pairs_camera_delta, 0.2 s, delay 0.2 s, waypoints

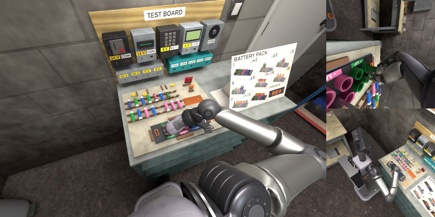R 18 89 520, -36 15 92, -77 50 -39, 12, tips 13 22 105, 13 57 106, 5 36 59, -8 34 53. Base. Head -25 52. Camera 1385, 0 -62 -79

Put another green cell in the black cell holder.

position x=-1 y=-19 z=-21 rotation rx=-0.2 ry=-0.2 rz=-0.5 grip=-5 thumb thumb_x=+0 thumb_y=+5 thumb_z=-1 index index_x=+0 index_y=-4 index_z=+0 middle middle_x=+0 middle_y=+1 middle_z=+3 ring ring_x=+0 ring_y=+0 ring_z=+1 | base forward=-1 left=+0 turn_left=+0.0
